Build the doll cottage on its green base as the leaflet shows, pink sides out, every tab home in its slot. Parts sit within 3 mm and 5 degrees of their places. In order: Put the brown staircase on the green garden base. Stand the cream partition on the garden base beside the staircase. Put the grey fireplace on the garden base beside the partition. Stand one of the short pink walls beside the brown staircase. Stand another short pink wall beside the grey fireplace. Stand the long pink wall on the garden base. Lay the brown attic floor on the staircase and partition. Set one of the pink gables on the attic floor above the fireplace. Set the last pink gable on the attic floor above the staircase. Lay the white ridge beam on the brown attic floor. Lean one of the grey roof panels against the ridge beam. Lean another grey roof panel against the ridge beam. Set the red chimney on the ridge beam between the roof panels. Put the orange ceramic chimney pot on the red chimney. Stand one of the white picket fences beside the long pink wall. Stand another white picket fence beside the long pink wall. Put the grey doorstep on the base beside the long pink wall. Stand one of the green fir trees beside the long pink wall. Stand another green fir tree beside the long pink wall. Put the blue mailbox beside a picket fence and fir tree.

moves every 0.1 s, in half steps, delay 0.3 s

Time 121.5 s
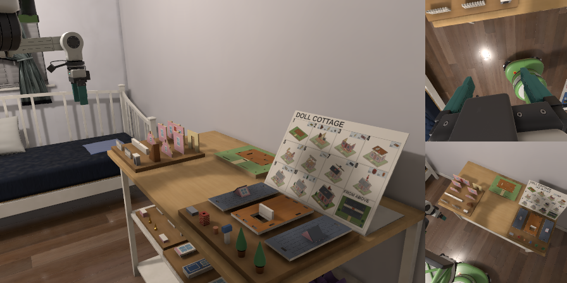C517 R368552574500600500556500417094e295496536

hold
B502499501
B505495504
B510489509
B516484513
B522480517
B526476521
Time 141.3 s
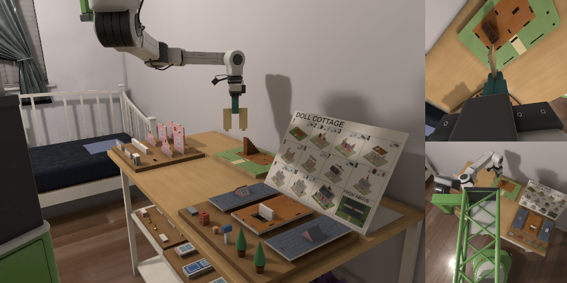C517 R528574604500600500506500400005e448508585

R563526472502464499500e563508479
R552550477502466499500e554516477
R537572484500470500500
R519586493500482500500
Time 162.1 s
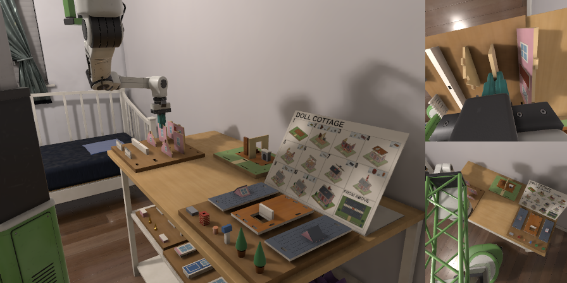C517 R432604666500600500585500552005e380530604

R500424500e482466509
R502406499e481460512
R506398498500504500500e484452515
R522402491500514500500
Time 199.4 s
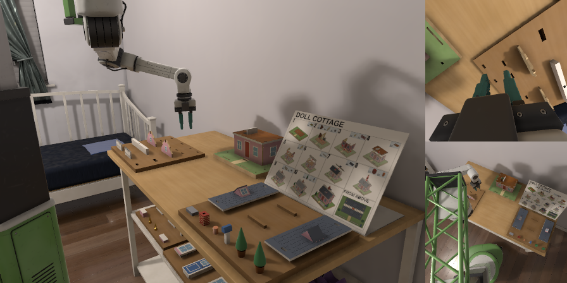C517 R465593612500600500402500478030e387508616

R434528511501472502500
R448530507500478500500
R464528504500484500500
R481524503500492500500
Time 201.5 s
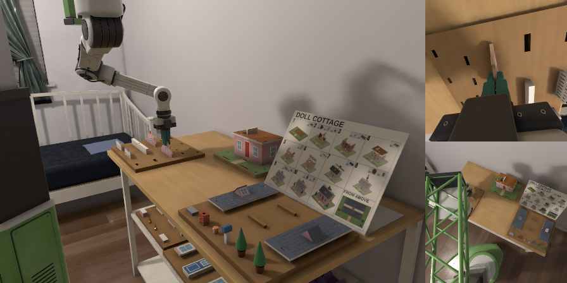C517 R445612615500600500415500448006e370518605

R500484500
R502466499500498500500
R510448496500494500500
R521436492500488500500
R544430484500478500500
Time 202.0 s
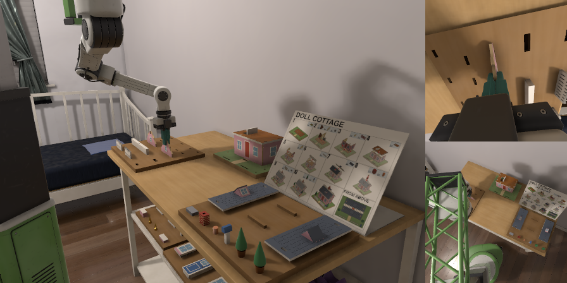C517 R445610615500600500415500448005e369516605

R566432477498468501500e548484531
R583444471498464501500e569498534
R591456468501462502500e581510531
R598466464500462500500e591516528
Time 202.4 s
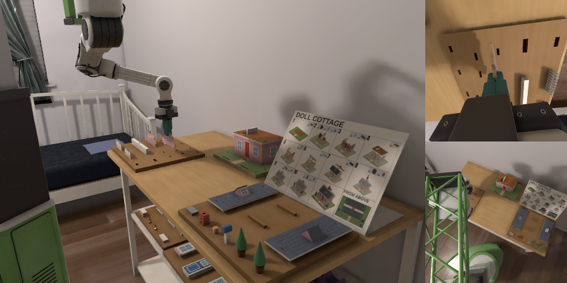C517 R451596612501600500422501437005e374512609

R601472465500462500500
R601478465500462500500
R602480466500462500500
R603482465500462500500
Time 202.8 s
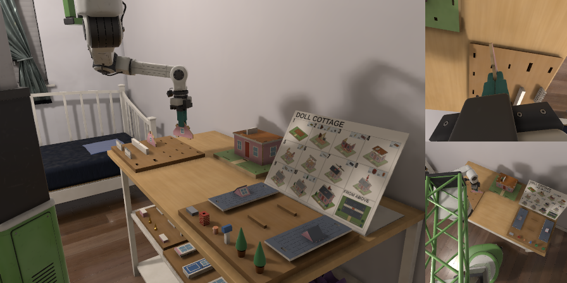C517 R471587605500600500443500418005e393515615

R602482463502462499500
R602482463502462499500e606506495
R601482465502462499500e605500490
R603482465499462498500e604498484
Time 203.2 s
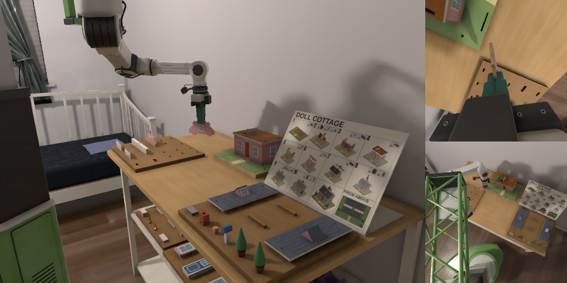C517 R493583598499600500468499405005e416519616

R602482463499462498500e601498476
R601482465502462499500e602494471
R601482465502462499500e599490466
R603482465501462497500e597488459
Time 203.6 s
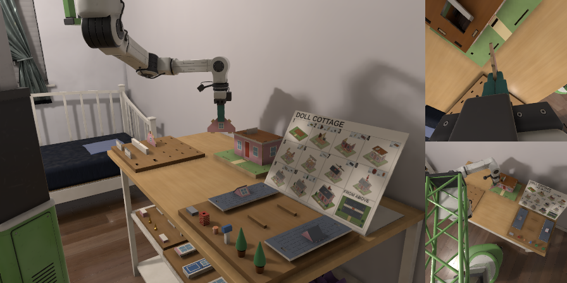C517 R513580591500600500493500400005e433519614

R603484465501462497500e596484453
R603488465502462499500e596482446
R602494466500462500500e593482438
R594506469499470498500
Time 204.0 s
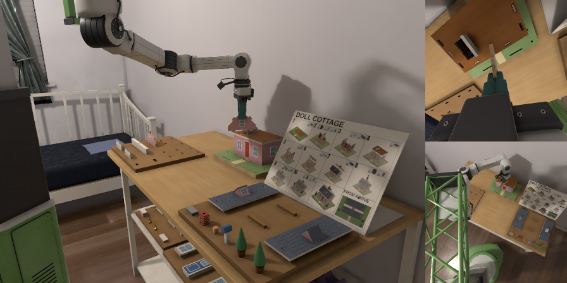C517 R537575582500600500525500403005e461516604

R580520473501478497500
R550534485503486498500
R521540496
R504528502
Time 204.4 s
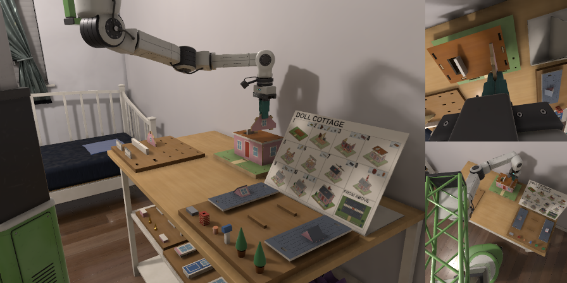C517 R558576575499600499548499412005e479513590

R498510501499500498500
hold
hold
R500500500
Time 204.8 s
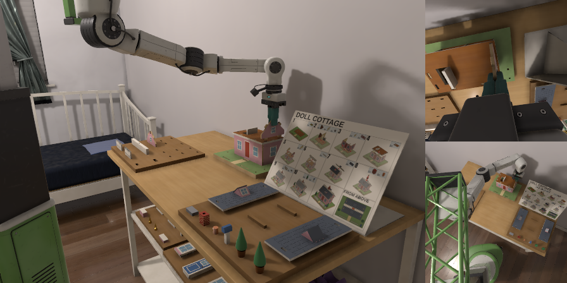C517 R562582573500600500552500414005e481516586

R500502500
R500506500
R502512499
R500514500
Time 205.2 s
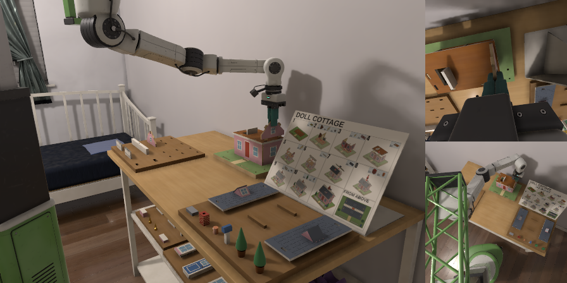C517 R562583573500600500552500414005e481516587

R500514500
hold
R500502500
hold
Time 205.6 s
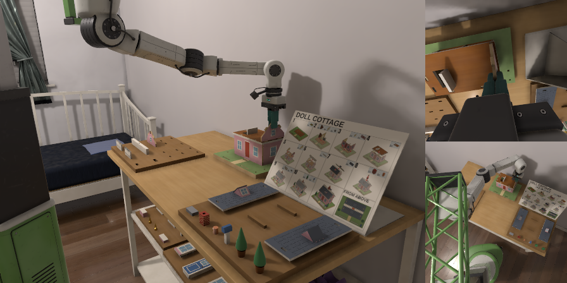C517 R562585574500600500552500414005e481517586

hold
R500502500500500500517
hold
hold
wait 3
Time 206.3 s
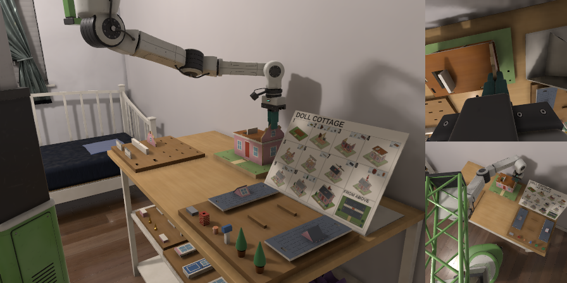C517 R563586574500600500552500414010e481517586

hold
hold
R499476498
R497452499
R490430506500498500500e491468527
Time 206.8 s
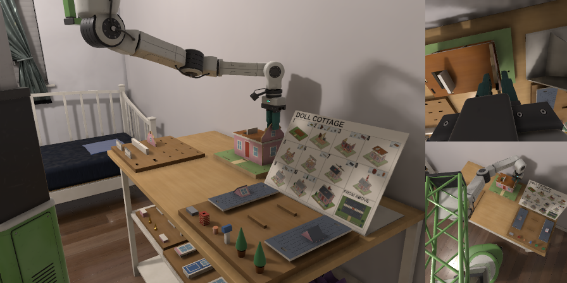C517 R563586574500600500552500414022e481517586

R475424516500494500500e480466539
R445444533500486500500e450488555
R417474548498478501500e423510565
R403500557499472503500e409520565
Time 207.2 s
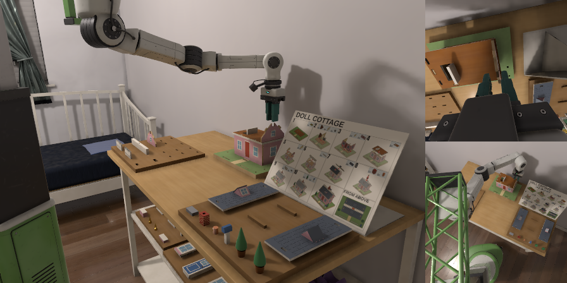C517 R560573575501600500553500415022e478512591

R401510556501470502508
R401516556500468500500
R401518556498468501500
R403520557498468501500e402526532
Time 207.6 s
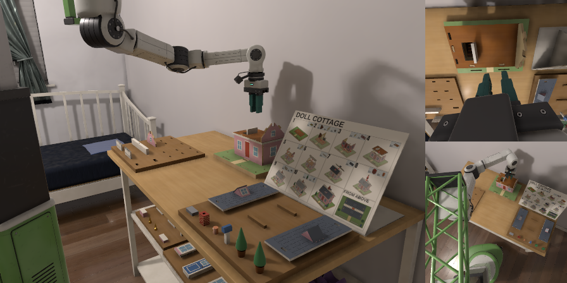C517 R541570586501600501568500427022e460515605

R404520554499470503500e400522526
R402520555499470503500e400522518
R402520555501468502500e400524511
R403520557500468500500e399522505
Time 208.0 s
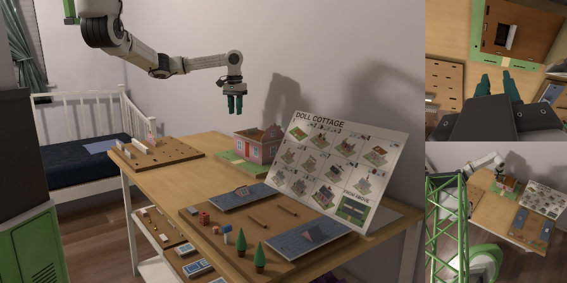C517 R523574597501600500582499443030e444520611

R405520556500468500500e402520498
R402518555498470501500e404516495
R402518555499470503500e408514490
R403518557501468502500e411514483
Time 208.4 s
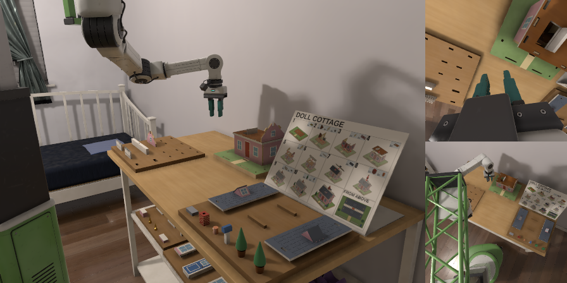C517 R502578609501600500593499463030e422525613

R405520556500468500500e413512479
R404520554500470500500e418510476
R404518554500470500500e425508474
R405518556501468502500e428506472
